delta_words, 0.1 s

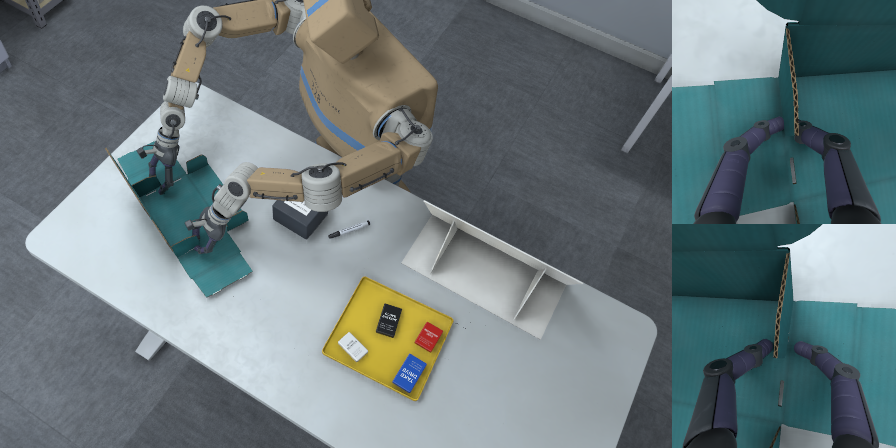R -431 1581 1087, -27 88 -38, -62 15 77, 24, tips 0 -21 146, 0 19 145. L -298 1584 893, -47 88 -11, -49 -16 86, 0, tips 0 8 145, 0 -5 145. Base. Camera 1602, 5 85 52, 100 -5 0

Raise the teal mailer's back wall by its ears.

R right 11 up 11 away 12 tipaway 2 tipright 2 open 20t500500500i500521505 L right 1 down 5 away 1 tipright 1t500476486i500532479 B500500500
